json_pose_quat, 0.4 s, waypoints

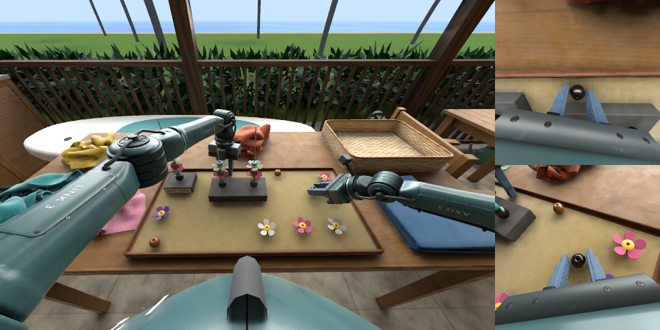R 498 -240 33, 55 48 -68, 65 -76 0, 32. L 588 87 30, -18 4 -98, -25 -97 0, 32. Base. Head 0 41. Camera 113 0 484, 75 0 -66, 0 -100 0
{"right": {"position": [0.498, -0.240, 0.033], "rotation": [0.140, -0.860, -0.318, -0.374], "gripper": 0.032}, "left": {"position": [0.588, 0.087, 0.030], "rotation": [0.010, -0.988, 0.123, 0.092], "gripper": 0.032}, "base": [0.000, 0.000, 0.000], "head": [-0.002, 0.721]}

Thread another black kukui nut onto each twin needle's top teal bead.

{"right": {"position": [0.499, -0.240, 0.029], "rotation": [0.141, -0.860, -0.318, -0.373], "gripper": 0.027}, "left": {"position": [0.588, 0.087, 0.026], "rotation": [0.011, -0.988, 0.123, 0.087], "gripper": 0.027}}
